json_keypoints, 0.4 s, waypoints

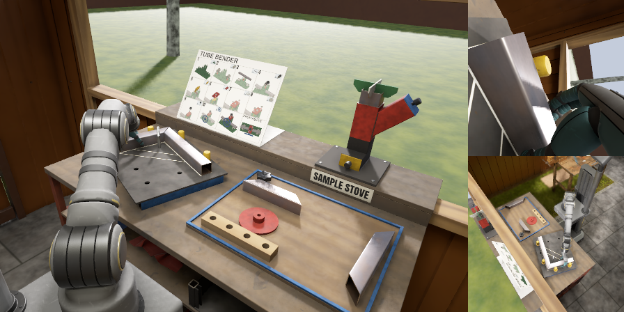R 543 485 63, 49 -3 -87, 31 94 15, 47, tips 12 10 104, 18 69 105, 4 69 105. Base. Camera -133 -422 604, 72 50 -48, 59 -81 4
{"arm": {"points": [484.5, 488.5, 167.9, 532.6, 454.2, 58.3, 553.6, 516.6, 68.2], "thumb": [12.4, 9.6, 104.4], "index": [17.8, 68.6, 105.3], "middle": [3.6, 69.0, 105.5]}, "base": [0.0, 0.0, 0.000]}

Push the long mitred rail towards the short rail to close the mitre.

{"arm": {"points": [470.5, 487.2, 197.4, 517.6, 452.1, 87.5, 539.3, 514.7, 97.2], "thumb": [12.4, 8.9, 104.4], "index": [17.8, 69.5, 105.3], "middle": [3.6, 69.8, 105.5]}, "base": [0.1, 0.1, 0.000]}
